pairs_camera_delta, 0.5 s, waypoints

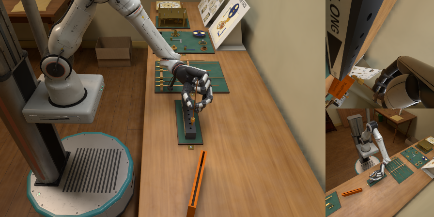R 116 -9 902, -18 66 -73, 98 15 -12, 0, tips 21 57 176, 33 77 177, 9 77 178, -14 61 79, -31 59 72. Base. Camera 743, 1 -74 -67

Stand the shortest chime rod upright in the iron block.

position x=-2 y=+5 z=+4 rotation rx=-0.7 ry=+0.0 rz=+0.2 thumb thumb_x=+1 thumb_y=+12 thumb_z=-4 index index_x=-1 index_y=-7 index_z=-3 middle middle_x=-1 middle_y=-7 middle_z=-3 ring ring_x=+0 ring_y=+1 ring_z=+0 little little_x=+1 little_y=+0 little_z=+0 | base forward=+0 left=+0 turn_left=+0.0
